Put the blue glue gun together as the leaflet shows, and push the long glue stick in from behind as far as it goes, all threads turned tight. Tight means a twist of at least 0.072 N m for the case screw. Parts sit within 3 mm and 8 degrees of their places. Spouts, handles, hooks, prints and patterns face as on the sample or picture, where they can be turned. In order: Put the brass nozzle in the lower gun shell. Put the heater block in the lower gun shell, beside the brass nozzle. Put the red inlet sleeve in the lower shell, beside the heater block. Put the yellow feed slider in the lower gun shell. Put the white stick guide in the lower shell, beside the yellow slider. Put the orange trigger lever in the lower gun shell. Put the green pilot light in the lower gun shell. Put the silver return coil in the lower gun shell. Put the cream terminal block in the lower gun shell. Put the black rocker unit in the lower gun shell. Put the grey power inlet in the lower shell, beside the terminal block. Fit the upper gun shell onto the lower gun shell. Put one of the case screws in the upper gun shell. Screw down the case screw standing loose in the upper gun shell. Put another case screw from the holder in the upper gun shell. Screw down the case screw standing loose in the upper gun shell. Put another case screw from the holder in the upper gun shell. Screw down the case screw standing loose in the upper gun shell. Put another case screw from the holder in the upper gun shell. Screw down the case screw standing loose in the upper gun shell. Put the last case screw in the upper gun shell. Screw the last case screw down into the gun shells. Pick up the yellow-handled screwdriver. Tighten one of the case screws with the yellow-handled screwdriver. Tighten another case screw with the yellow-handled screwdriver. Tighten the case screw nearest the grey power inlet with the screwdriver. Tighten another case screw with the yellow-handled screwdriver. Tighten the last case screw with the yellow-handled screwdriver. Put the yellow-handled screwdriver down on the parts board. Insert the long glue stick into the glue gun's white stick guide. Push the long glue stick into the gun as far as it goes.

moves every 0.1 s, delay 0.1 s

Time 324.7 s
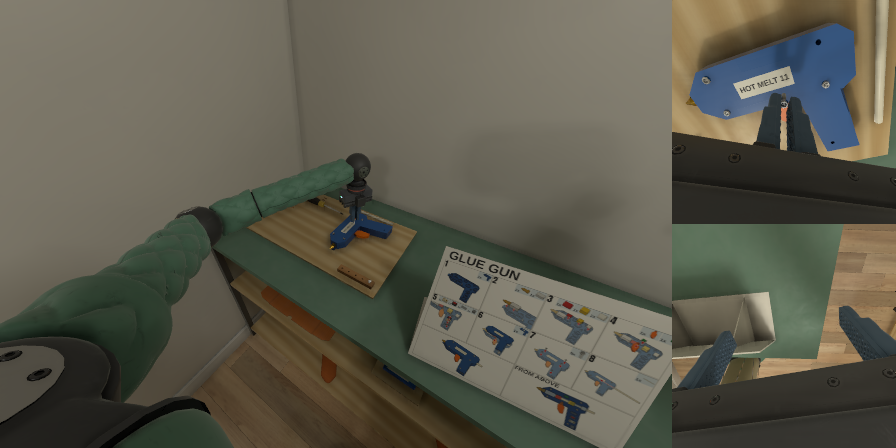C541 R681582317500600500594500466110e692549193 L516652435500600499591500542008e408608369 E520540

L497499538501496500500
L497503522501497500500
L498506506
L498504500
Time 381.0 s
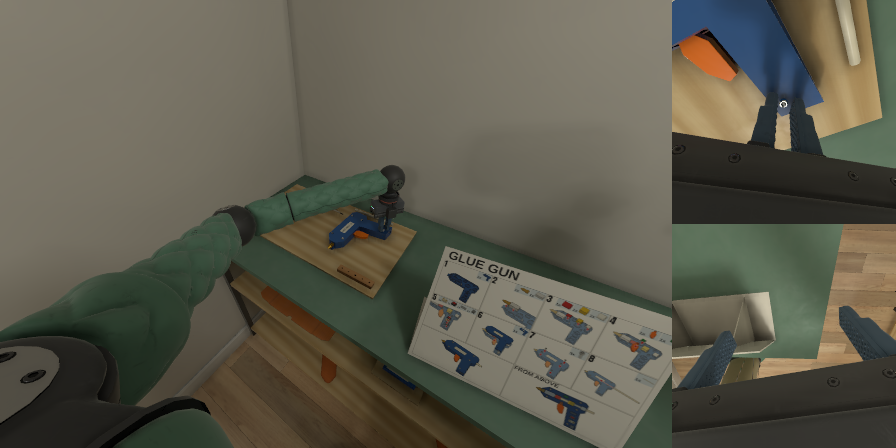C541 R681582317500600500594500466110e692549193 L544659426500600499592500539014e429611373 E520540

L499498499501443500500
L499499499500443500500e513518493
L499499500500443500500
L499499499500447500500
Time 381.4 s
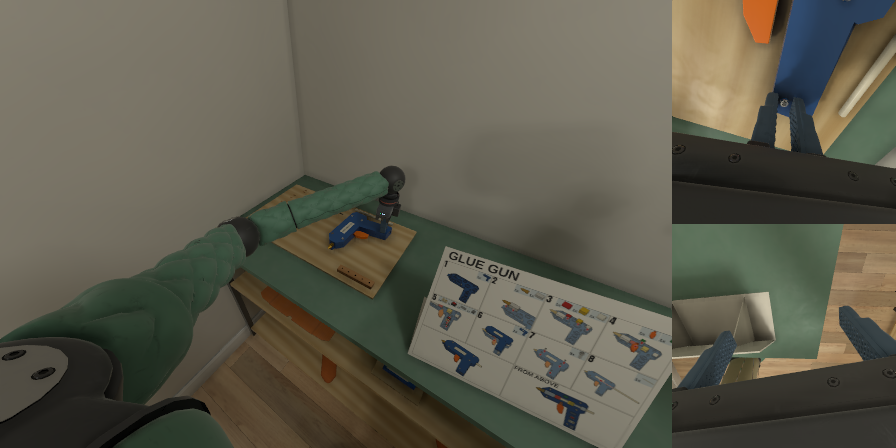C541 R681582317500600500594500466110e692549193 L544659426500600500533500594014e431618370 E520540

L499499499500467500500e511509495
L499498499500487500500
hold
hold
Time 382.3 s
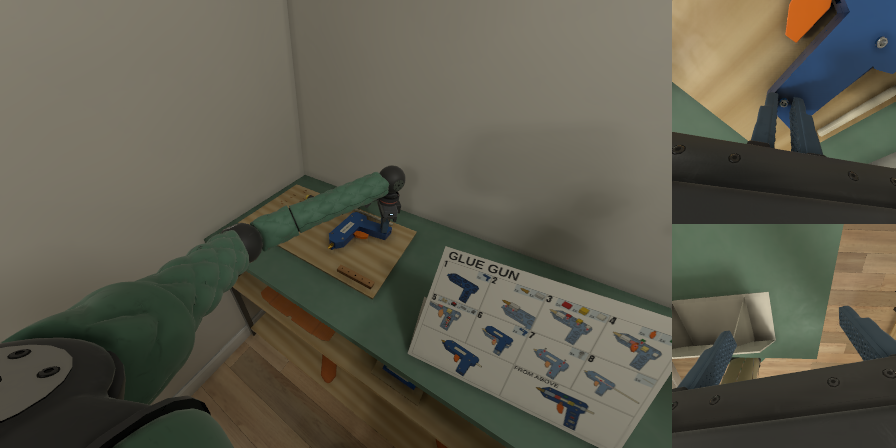C541 R680582317500600500594500466110e692549193 L544659426500600500505500600014e432621368 E520540

L499498499500557499500
L499498500500555500500
L499498500500557500497e502483508
L499498499500557500500
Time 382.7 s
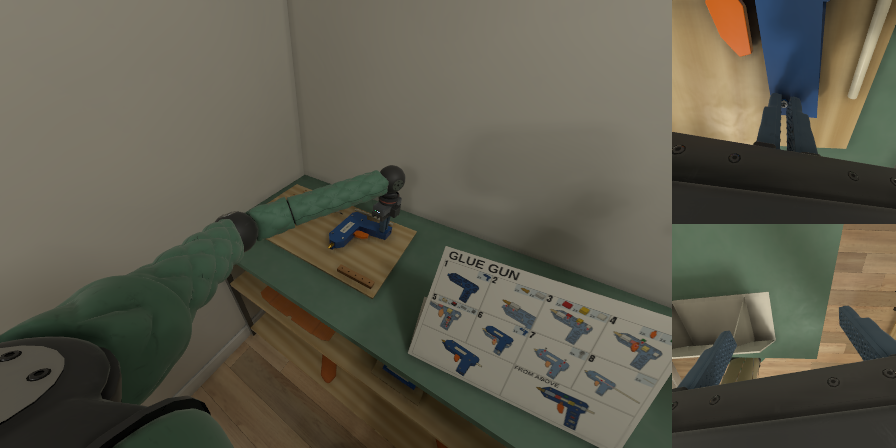C541 R681582317500600500594500466110e692549193 L544659426500600500577500564008e430614371 E520540

L498498499500557500500
L499499499500555500500e504486506
L499498499500557500500
L499498500500557500500
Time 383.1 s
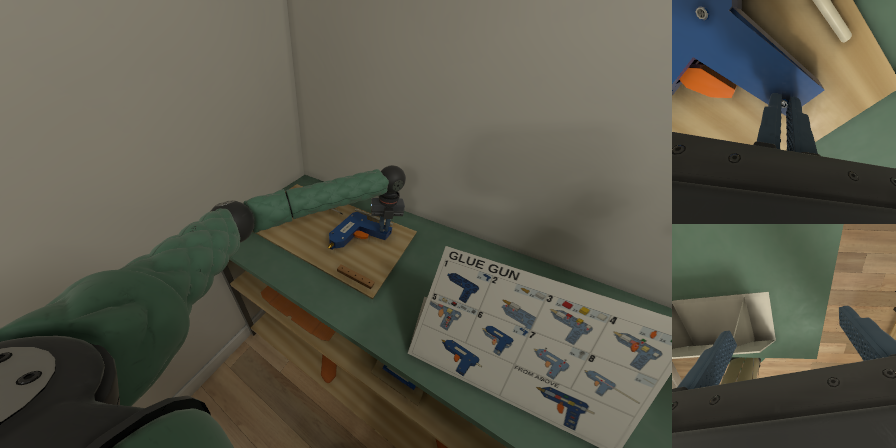C541 R681582317500600500594500466110e692549193 L544659425500600500599500486008e428607374 E520540

L499498499500556500500e505486506
L498499499500556500500
L498498499500556500500
L499498500500557500500
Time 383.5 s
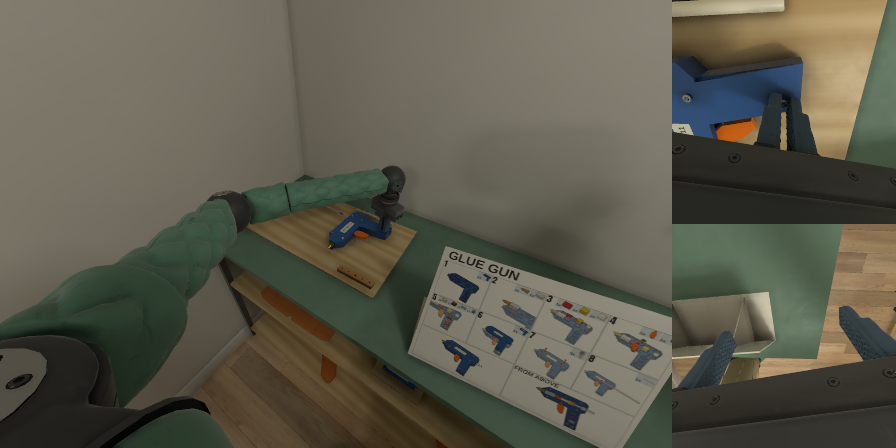C541 R681582317500600500594500466110e692549193 L544659425500600500556500417008e427601376 E520540

L499498500500557500500e508489505
L499498500500556500500
L499498499500556500500
L499498499500557500500e508490504
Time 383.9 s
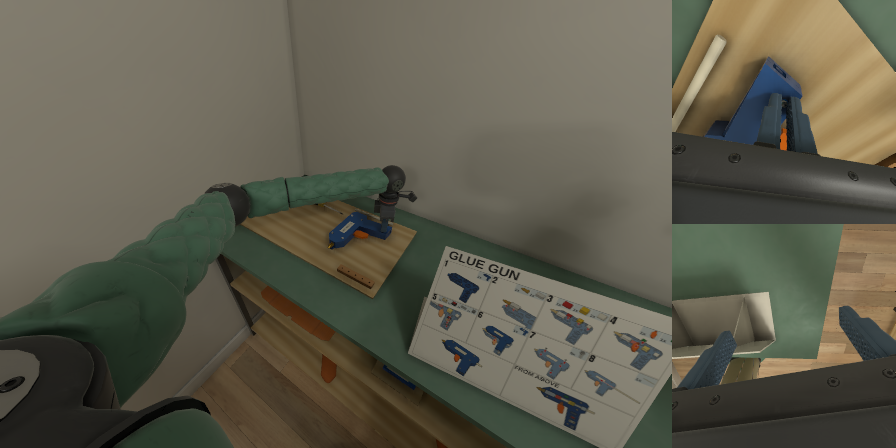C541 R681582317500600500594500466110e692549193 L544659425500600500476500403008e426596378 E520540

L498499499500556500500
L498499500500556500500
L498498499500557500500
L499499499500556500500e508491503
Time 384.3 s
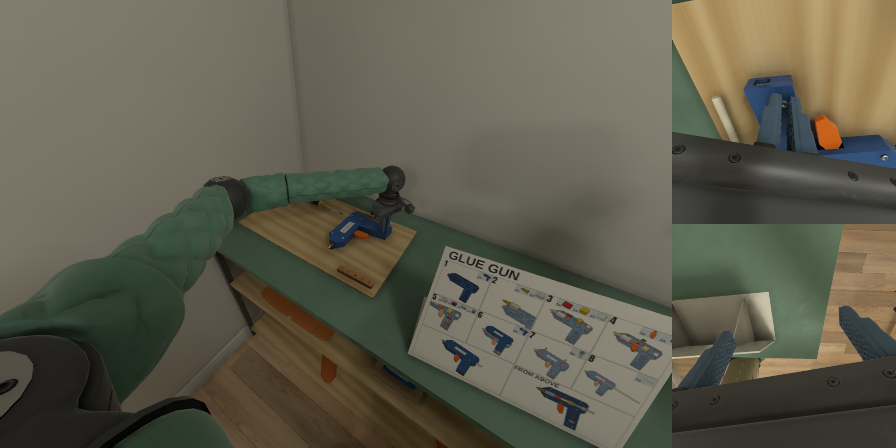C541 R681582317500600500594500466110e692549193 L544659426500600500412500453008e426592379 E520540

L499499500500556500500
L499499500500556500500
L499499499500557500500
L499499499500557500500e508493503
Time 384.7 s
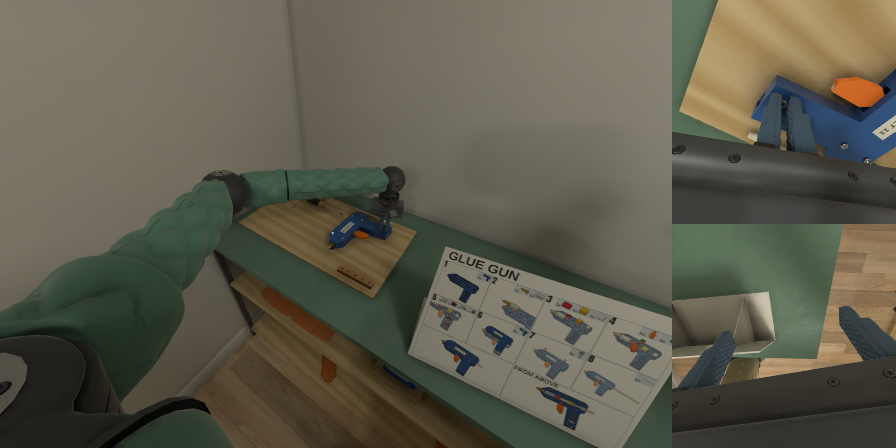C541 R681582317500600500594500466110e692549193 L544660426500600500406500533008e426588380 E520540

L499499499500549500507
L499499500500511500500
L499499499500468500500
L499498499500447500500e507509498
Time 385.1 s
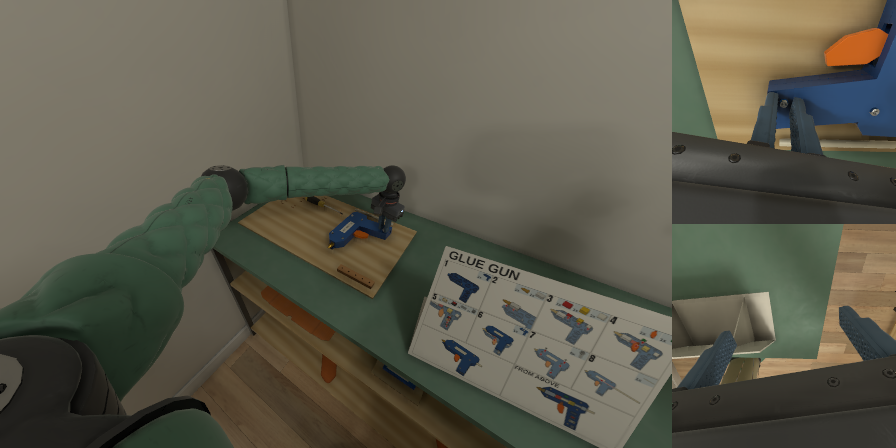C541 R681582317500600500594500466110e692549193 L544659426500600500425500566015e427585381 E520540

L499498499500444500500
L499498500501443500500
L498500499500444500500e507511498
L499498499500443499500
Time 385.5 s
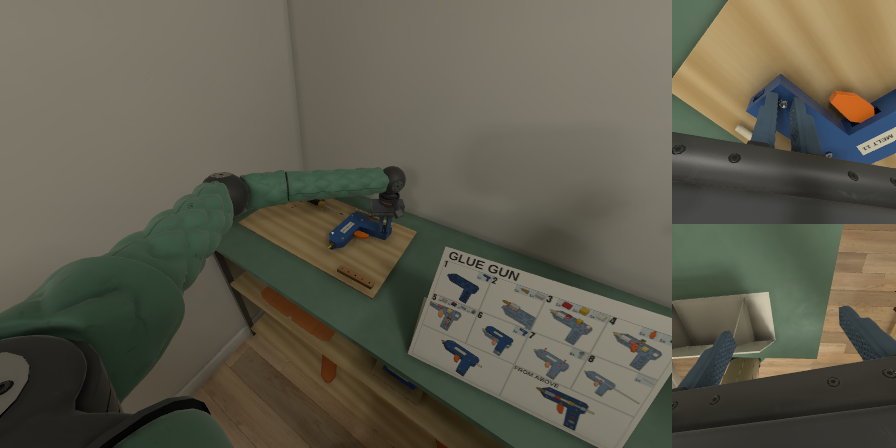C541 R681582317500600500594500466110e692549193 L544660425499600500401499489015e427589380 E520540

L499497500500444500500
L499498499500445500500
L499499499500444500500e508510498
L498499499500444500500
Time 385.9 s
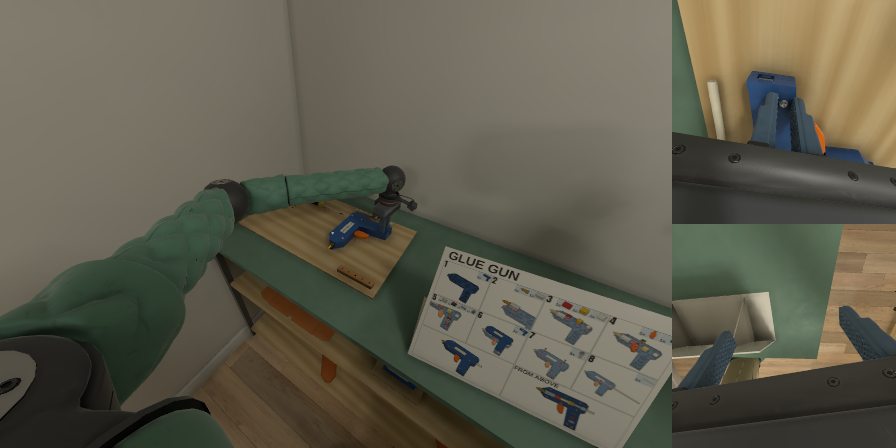C541 R681582317500600500594500466110e692549193 L544659425500600500441500420015e426594379 E520540

L498499500500443500500
L499499499500443500500
L499498499500443500500e509511498
L499499499500443500500
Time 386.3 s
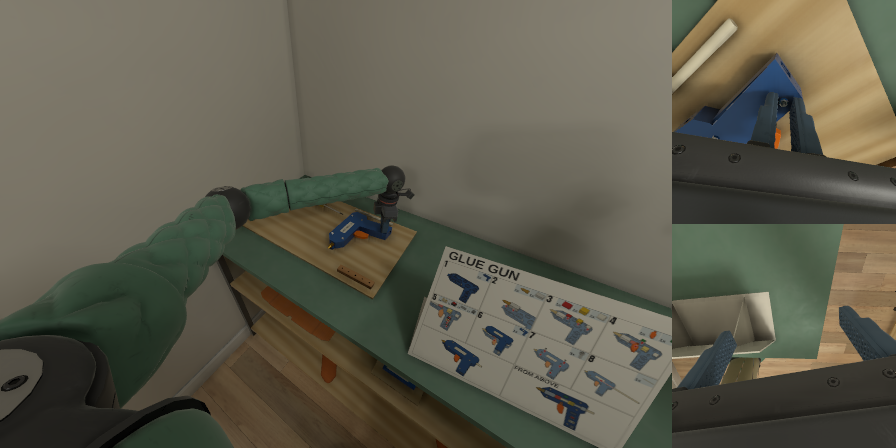C541 R681582317500600500594500466110e692549193 L544659425500600500520500402015e426598377 E520540

L499498500500443500500
L499498499500443500500
L499499499500444500500e510513496
L499499499500443500500
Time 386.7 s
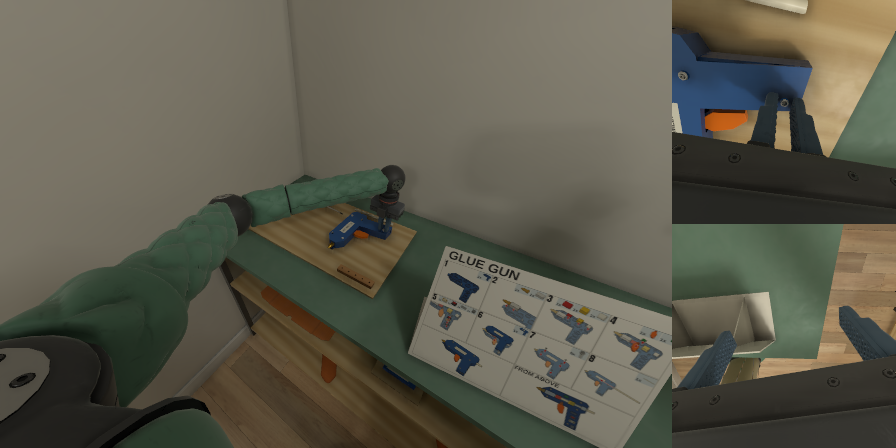C541 R681582317500600500594500466110e692549193 L544659425500600500586500449015e427603376 E520540

L499498500500443500500
L499500499500443500500e510515495
L499499499500443500500
L499498499500444500500
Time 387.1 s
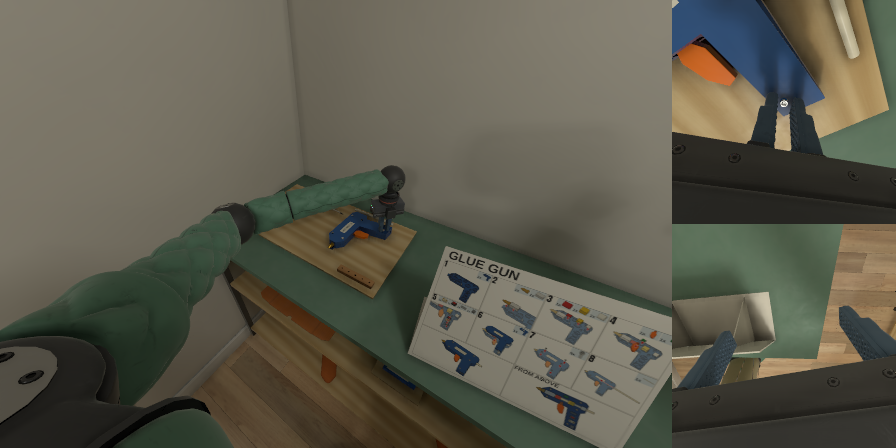C541 R681582317500600500594500466110e692549193 L544659426500600500595500530015e428609374 E520540

L499499499500445500500e511515494
L499499499501444500500
L499498500501443500500
L499499499500444500500e513517492
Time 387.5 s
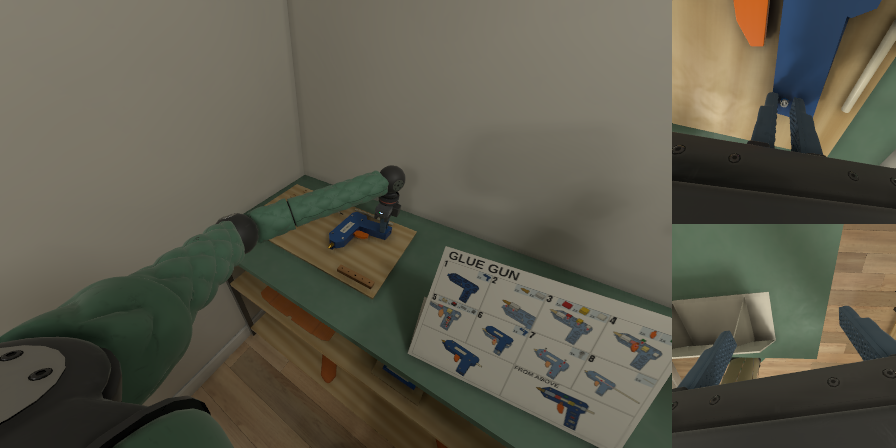C541 R681582317500600500594500466110e692549193 L544659425500600500542500591015e430615371 E520540

L498499500500448500500
L499499500500467500500
hold
L499498499501498500500
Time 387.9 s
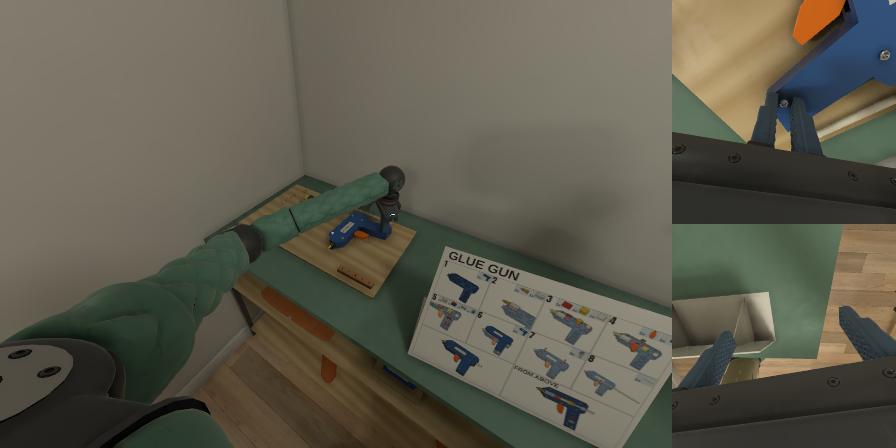C541 R681582317500600500594500466110e692549193 L544660426500600500483500598015e432622368 E520540

hold
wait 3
L499499500
L499500499
hold
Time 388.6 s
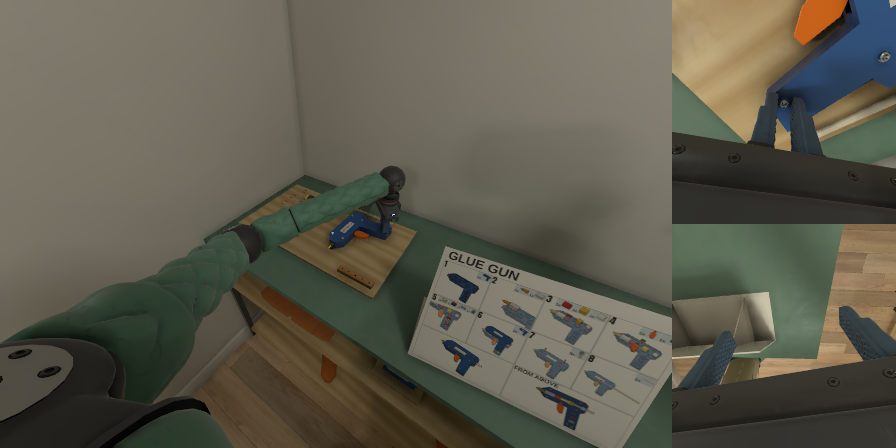C541 R680582317500600500594500466110e692549193 L544659426500600501483499598015e432622367 E520540

hold
hold
L499498500500523500492
L499498500500546500500e501484509
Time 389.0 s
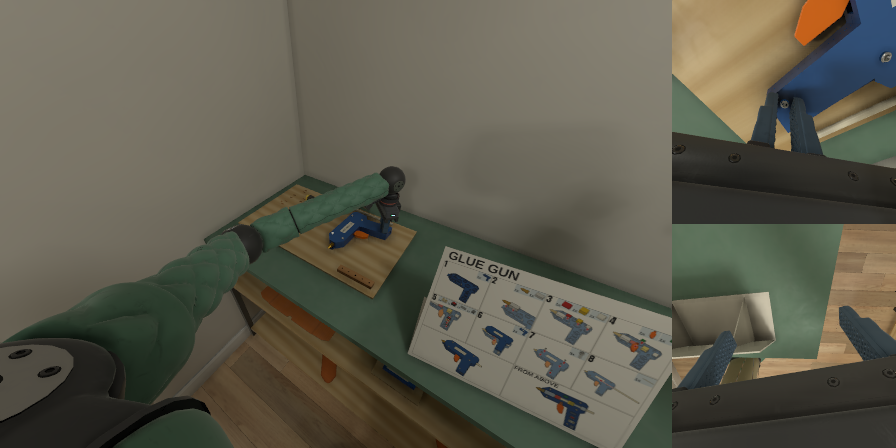C541 R680582317500600500594500466110e692549193 L544660425500600501486499599015e432622367 E520540

L498498500500556500500
L499498499500557500500e501481510
L499498499499557500500
L499498500499557500500
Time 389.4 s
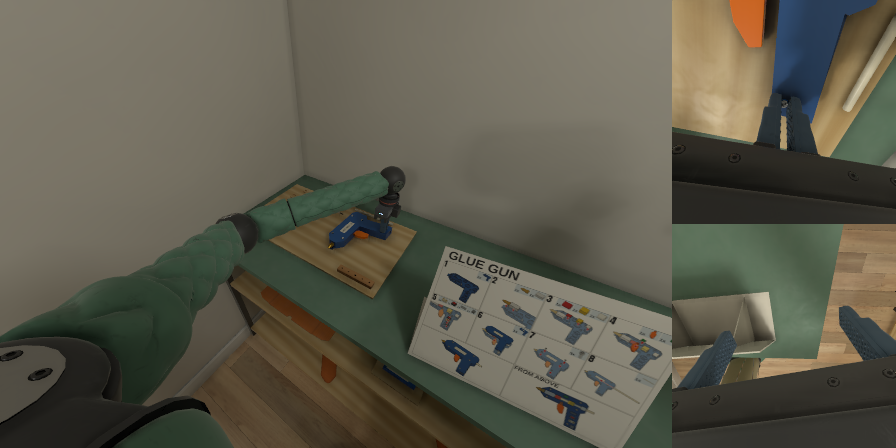C541 R680582317500600500594500466110e692549193 L544660425500600501563500578008e430615371 E520540

L499499499500556500497e503485507
L499498499500556499500
L498498499500557500500
L498498500500556500500e505486506
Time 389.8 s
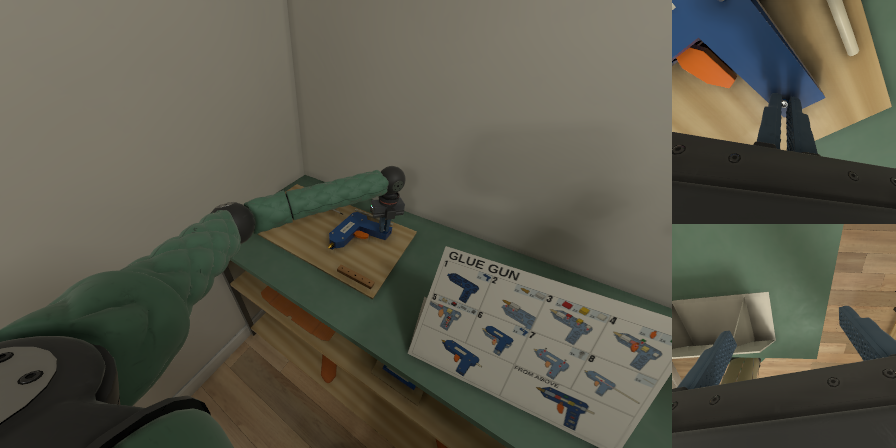C541 R681582317500600500594500466110e692549193 L544660425500600500600500507007e428608374 E520540

L499498499500557500500
L499498499500557500500
L499499499500556500500
L499498500500557500500e506486506
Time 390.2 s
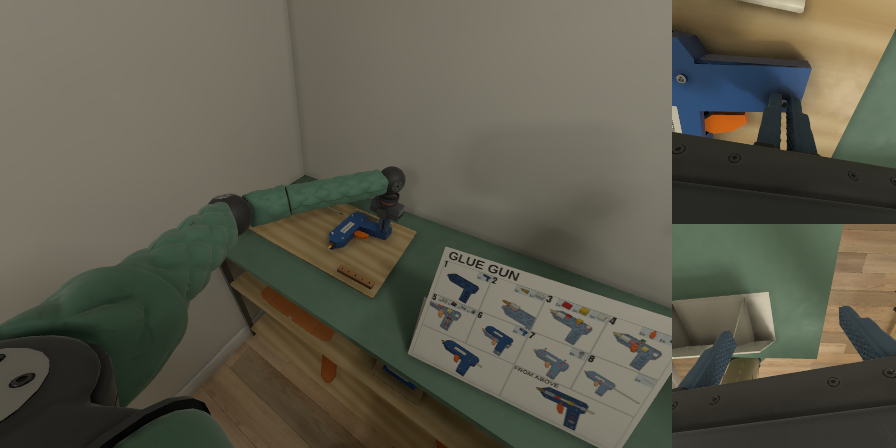C541 R681582317500600500594500466110e692549193 L544660425500600500572500431007e427603376 E520540

L499498500500557500500
L499498499500555500500
L499498499500556500500
L498498499500556500500e507490504
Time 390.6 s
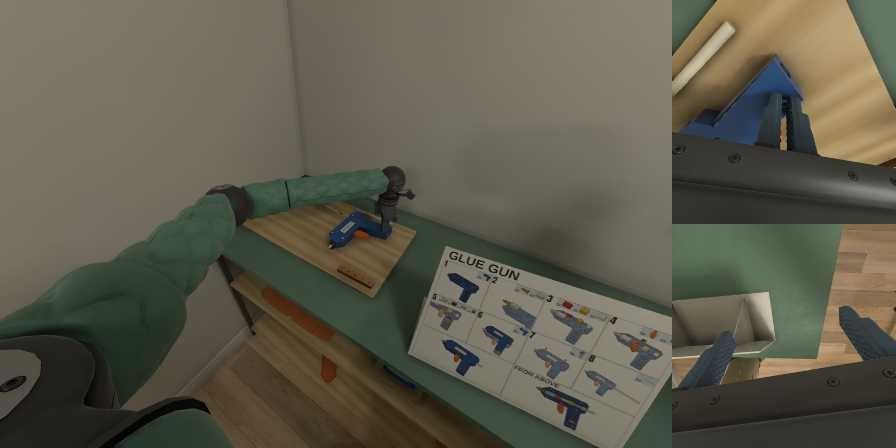C541 R681582317500600500594500466110e692549193 L544660425500600500496500400007e427597378 E520540

L498498499500556500500
L498498500500556500500
L499498500500557500500
L499498500500556500504e507491503
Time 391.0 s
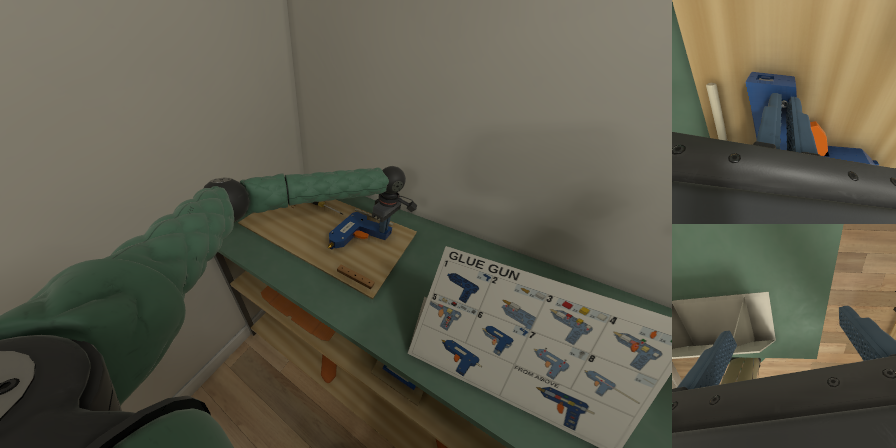C541 R681582317500600500594500466110e692549193 L544660425500600500423500436008e426593379 E520540

L499498499500556500500
L499498499500556500500
L499498499500556500500e509493503
L499498500500556500500
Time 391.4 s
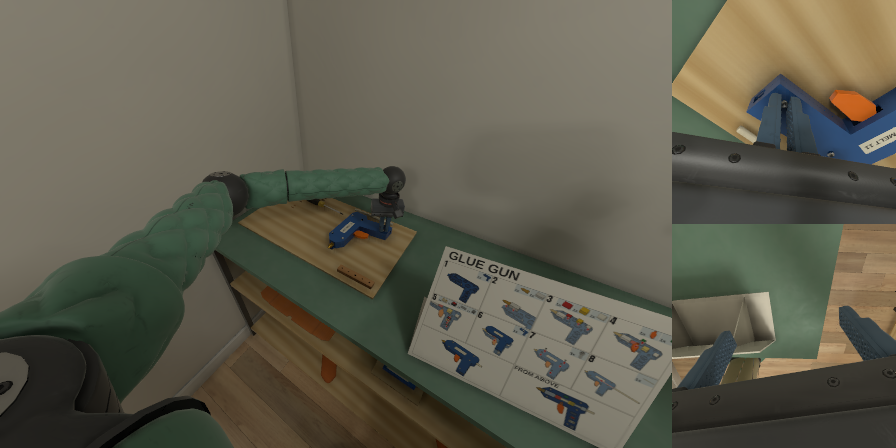C541 R681582317500600500594500466110e692549193 L544660425500600500401500514008e426589380 E520540

L498498500500556500500
L499498499500549500510
L499498499500510500507e508499501
L499499499500468500500
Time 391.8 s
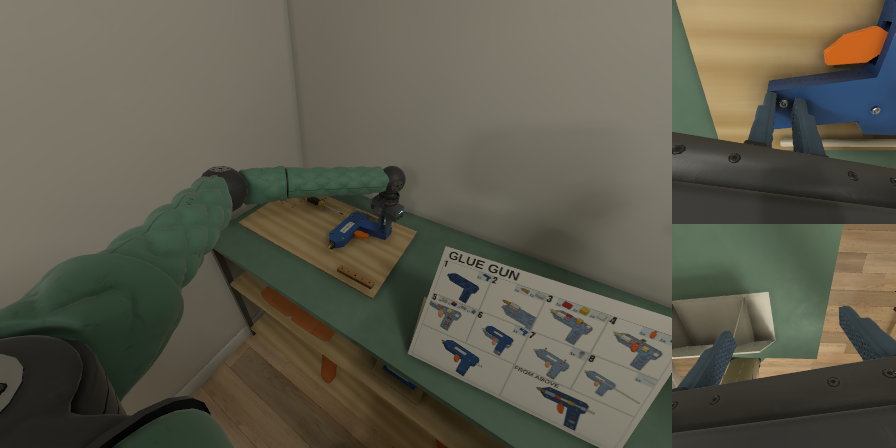C541 R681582317500600500594500466110e692549193 L544660425500600500434499575018e426586381 E520540

L498499500500447499500
L499500499500444499500e506511498
L499498499500444500500
L499499499500444501500
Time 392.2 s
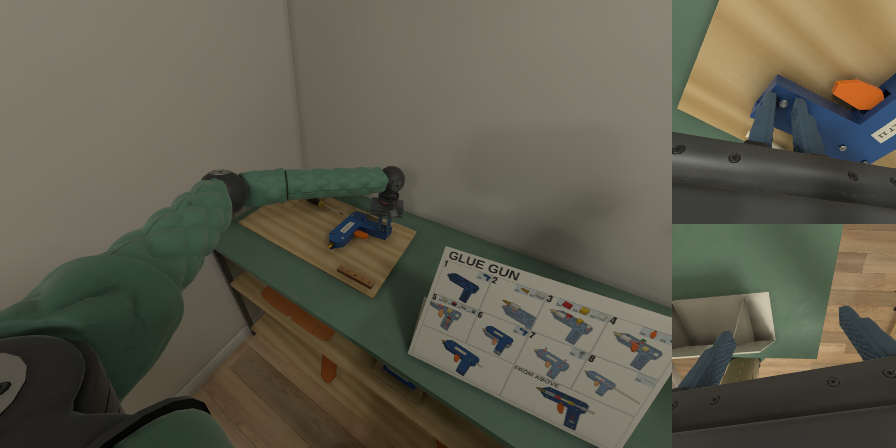C541 R681582317500600500594500466110e692549193 L544660425500600500401500510018e426588380 E520540

L499499499500444500500e508511498
L499498499500443500500
L498498500500444500500
L498499499500444500500e509512498
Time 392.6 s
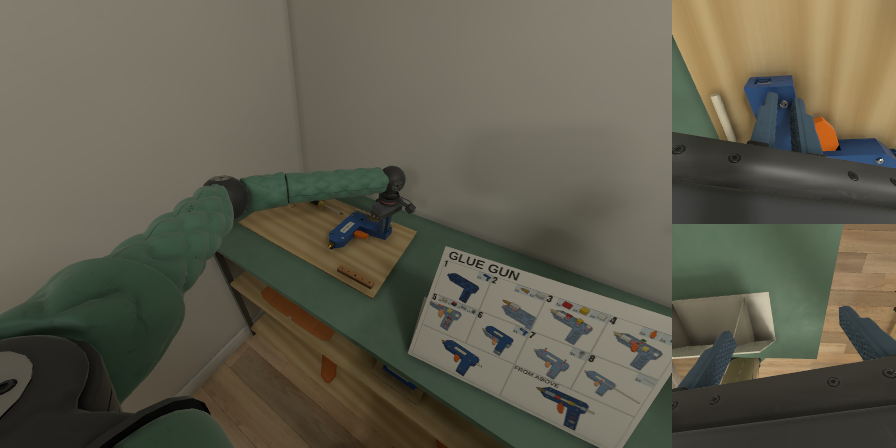C541 R681582317500600500594500466110e692549193 L544660425500600500426500433015e426591379 E520540

L499499499500443500500
L499498499500443500500
L499499499500444500500e508512497
L499498500500444500500
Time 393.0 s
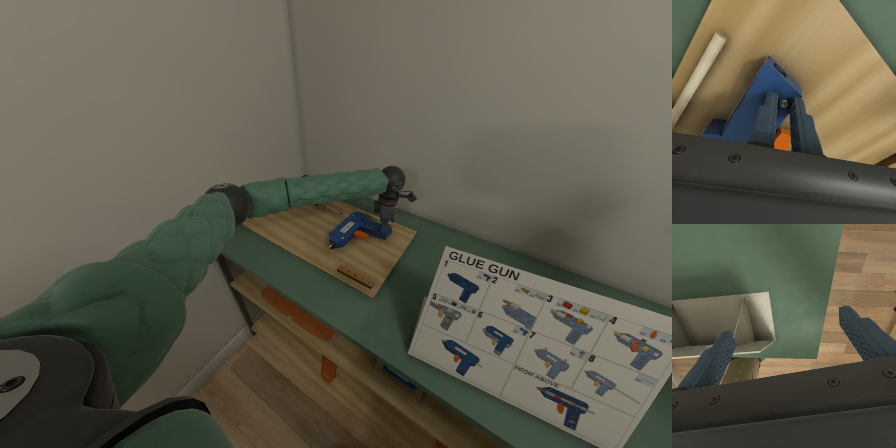C541 R681582317500600500594500466110e692549193 L544660425500600500499500400015e426596378 E520540

L499498500500443500500
L499499499500443500500e509514496
L499499499500444500500
L499499499500443500500
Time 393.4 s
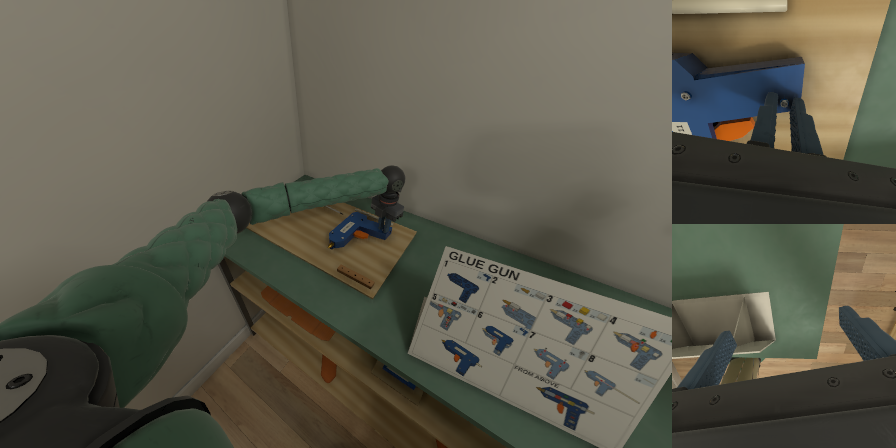C541 R681582317500600500594500466110e692549193 L544660426500600500574500432015e427601376 E520540

L499499499500443500500e509514496
L500498499500443500500
L499499499500444500500
L499499499500444500500e509515494
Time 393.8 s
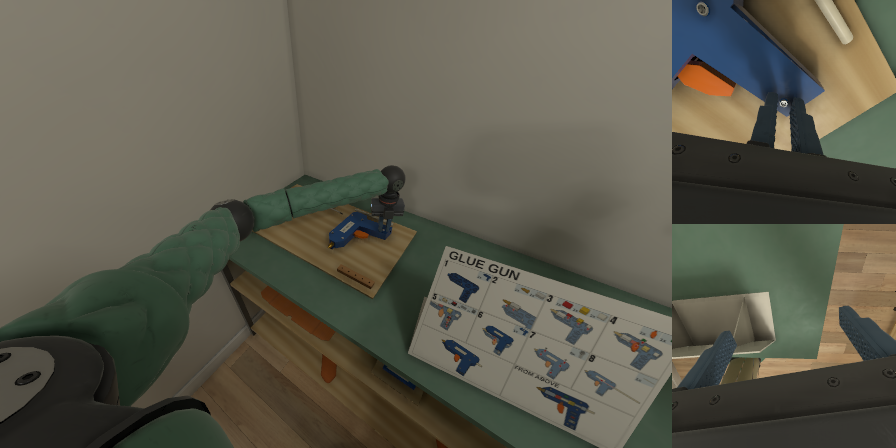C541 R681582317500600500594500466110e692549193 L544659425500600499600500509015e428606374 E520540

L498499500501443500500
L498498500501443500500
L499499499500444500500e512516494
L500499499500443500500
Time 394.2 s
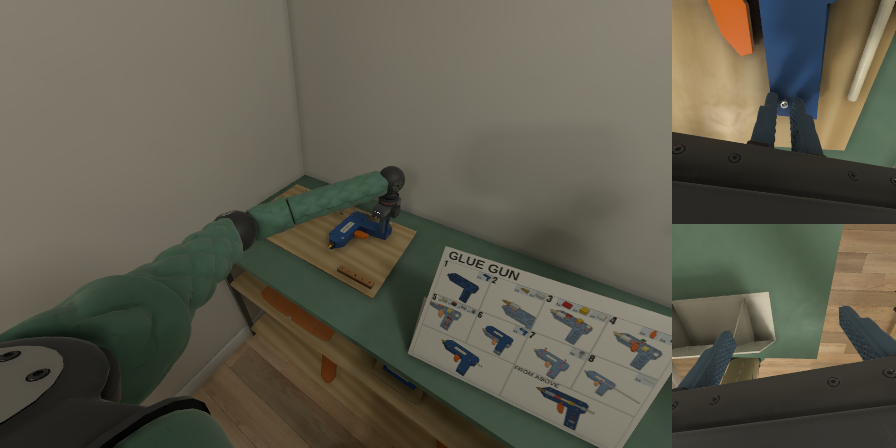C541 R681582317500600500594500466110e692549193 L544660425500600500560500580015e429613372 E520540

L499499500500444500500
L498499499500447500500e513516492
L499498499500466500500
hold
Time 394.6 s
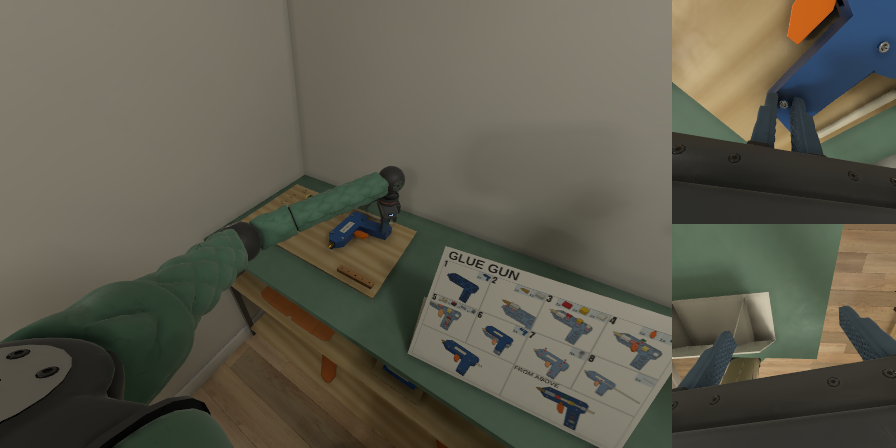C541 R680582317500600500594500466110e692549193 L544660425500600500487500599015e432621368 E520540

L499499499
hold
L498499500500504500492
L499499500500523500500
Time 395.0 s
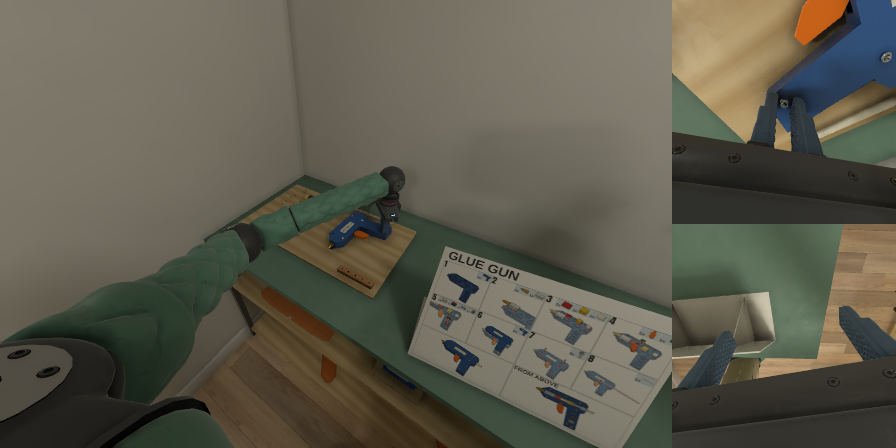C541 R680582317500600500594500466110e692549193 L544660426500600500483500599015e432621368 E520540

L499498499500544500500e501486508
L499498499500555499500
L499498500500557499500e500482509
L499498500500557500497
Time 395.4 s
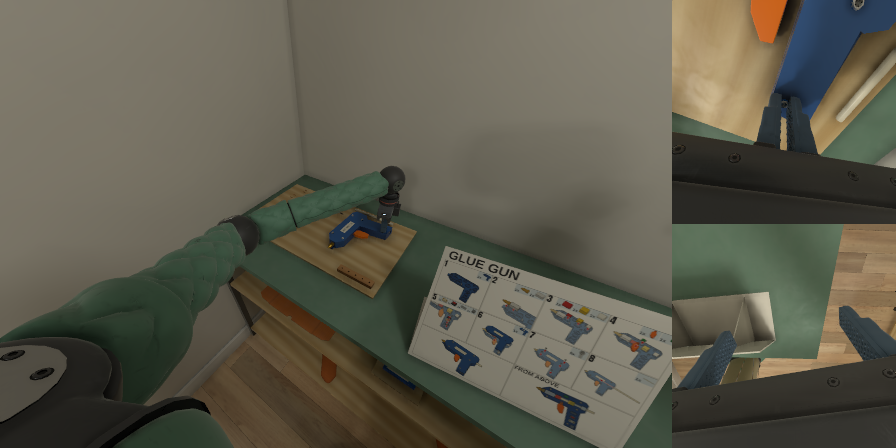C541 R681582317500600500594500466110e692549193 L544660425500600500545500589008e430616370 E520540

L499498499500556500500
L499498499500556500500e503485507
L499498499500556500500
L498498499500557500500
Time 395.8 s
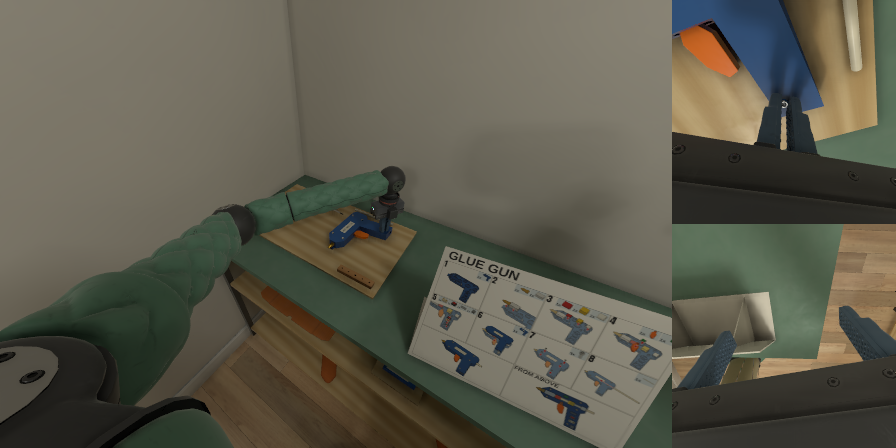C541 R681582317500600500594500466110e692549193 L544660425500600500596500527007e429609373 E520540

L498498500500557499500e504486506
L498498500500557500500
L499498500500556500500
L499499499500557500500
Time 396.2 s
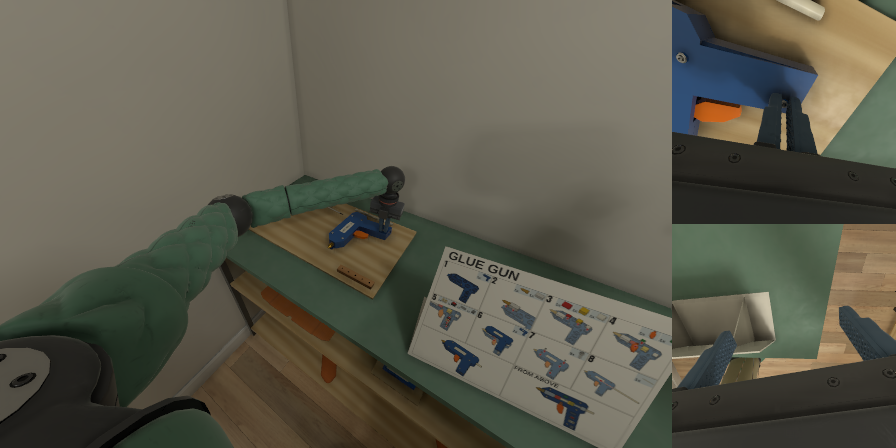C541 R681582317500600500594500466110e692549193 L544660426500600500584500446007e427603376 E520540

L499498499500556500500e506488505
L499498499500557500500
L499498499500557500500
L499499499500555500500e507490504
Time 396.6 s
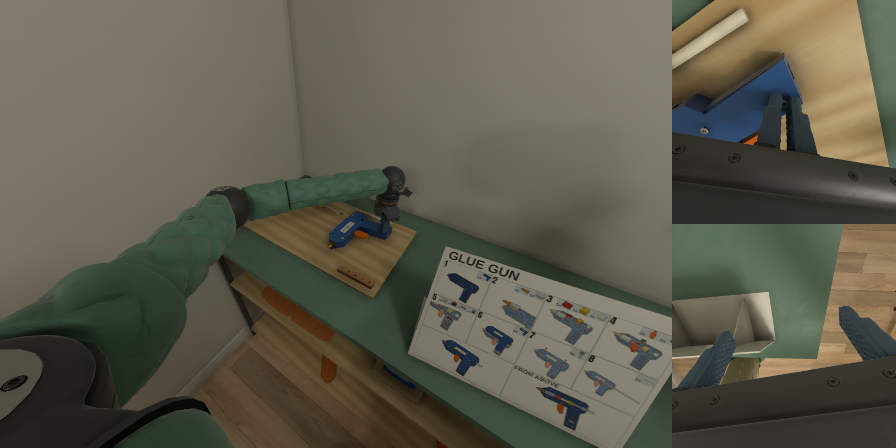C541 R681582317500600500594500466110e692549193 L544660425500600500516500401007e427598377 E520540

L499498499500555500500
L498498500500556500500
L498499500500556500500
L499498500500557500500e507491503
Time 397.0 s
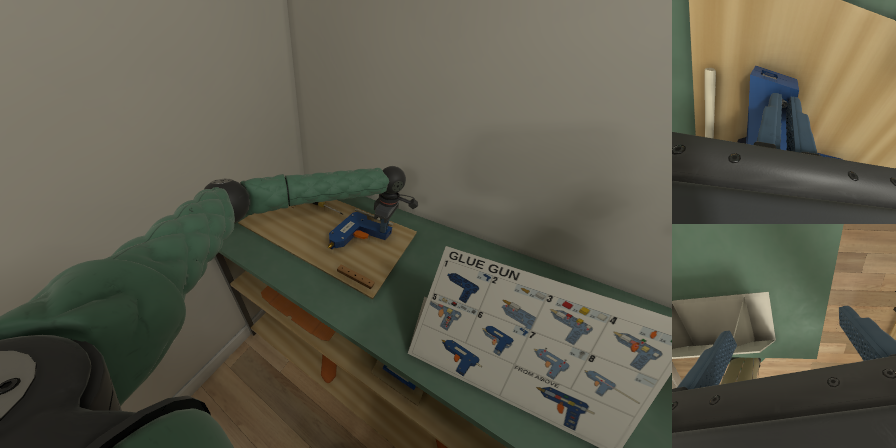C541 R681582317500600500594500466110e692549193 L544660425500600500439500420007e427593379 E520540

L499498499500558500500
L499498499500557500500
L499499499500555500500e508492503
L499498500500557500500
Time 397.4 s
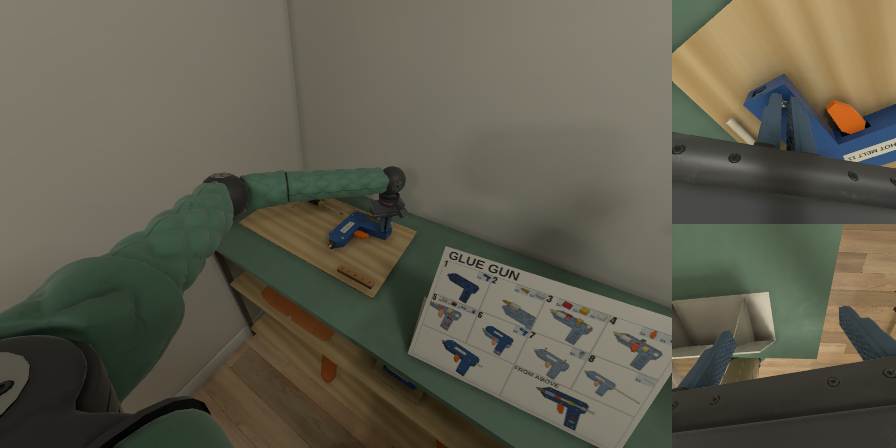C541 R681582317500600500594500466110e692549193 L544660425500600500400500493007e427590380 E520540

L499498500500556500500
L498498499500556500500
L498498499500549500507e507495502
L499498500500510500500
